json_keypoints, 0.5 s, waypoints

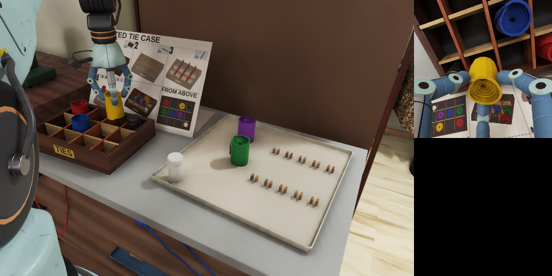R 503 350 126, 0 0 -100, 67 74 0, 43, tips 0 -29 146, 26 15 146, -26 15 147. Base. Camera -65 -249 488, 75 40 -53, 48 -88 1
{"arm": {"points": [503.2, 349.8, 246.2, 482.2, 326.7, 126.1, 524.6, 373.1, 126.3], "thumb": [0.0, -28.5, 146.2], "index": [26.0, 15.0, 146.2], "middle": [-25.7, 14.8, 146.6]}, "base": [0.0, 0.0, 0.000]}

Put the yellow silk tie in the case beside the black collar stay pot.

{"arm": {"points": [498.9, 347.7, 213.8, 482.3, 325.8, 93.1, 523.4, 370.8, 94.6], "thumb": [0.0, -27.8, 146.0], "index": [24.9, 14.3, 145.9], "middle": [-24.9, 14.6, 146.1]}, "base": [-0.1, -0.1, 0.000]}
